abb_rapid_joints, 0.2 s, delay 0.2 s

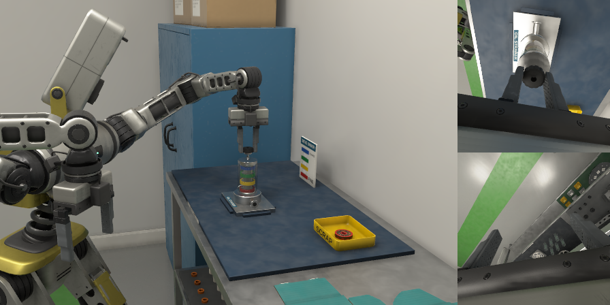R joints -9 121 26 116 -56 88 -145, 339 -319 1036, 0 0 -100, 0 100 0, 110. L joints 133 59 -115 94 -68 101 152, 427 335 1051, 0 0 -100, 87 50 0, 32. Torso joints 331. Base. Camera 874 -999 1440, -34 90 -28, 93 36 0
T_ROB_R: MoveAbsJ [-9.3,121.5,25.6,116.1,-56.1,88.2,-144.7], vmax, fine, tool0;
T_ROB_R: g_MoveTo 110.0;
T_ROB_L: MoveAbsJ [133.3,59.0,-115.2,93.5,-68.2,101.4,151.8], vmax, fine, tool0;
T_ROB_L: g_MoveTo 32.0;
Set_torso [331.1];
Set_base [0.0,0.0,0.0];

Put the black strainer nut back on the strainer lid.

T_ROB_L: MoveAbsJ [131.9,59.7,-114.8,94.3,-69.1,100.6,145.7], vmax, fine, tool0;
T_ROB_L: g_MoveTo 22.2;
